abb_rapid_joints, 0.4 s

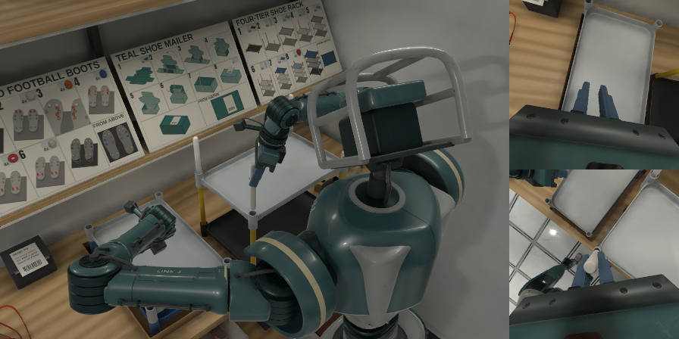R joints 93 31 -74 117 89 -90 39, 399 -30 384, 22 25 -94, 74 -67 0, 15. L joints 96 50 -117 107 53 -52 72, 545 230 209, 55 -2 -84, -4 -100 0, 18. Torso joints 506. Base. Camera -310 601 1127, 60 -53 -60, -67 -74 -1
T_ROB_R: MoveAbsJ [92.8,30.6,-73.6,117.2,88.5,-89.7,38.8], vmax, fine, tool0;
T_ROB_R: g_MoveTo 14.7;
T_ROB_L: MoveAbsJ [96.3,50.3,-116.5,107.2,53.4,-52.3,71.7], vmax, fine, tool0;
T_ROB_L: g_MoveTo 18.3;
Set_torso [506.5];
Set_base [0.0,0.0,0.0];

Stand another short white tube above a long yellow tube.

T_ROB_R: MoveAbsJ [89.8,31.2,-75.6,118.7,84.7,-87.5,39.2], vmax, fine, tool0;
T_ROB_R: g_MoveTo 0.0;
Set_base [-0.1,0.0,0.0];
